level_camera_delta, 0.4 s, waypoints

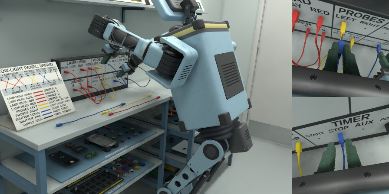R -154 370 1807, -61 66 44, 58 0 81, 21. L -233 259 1652, -50 79 36, 58 0 81, 11. Base. Camera 1338, 1 27 96, 100 -5 0

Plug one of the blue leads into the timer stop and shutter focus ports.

R545454475499503499500 L504501505500500500489 B500500500
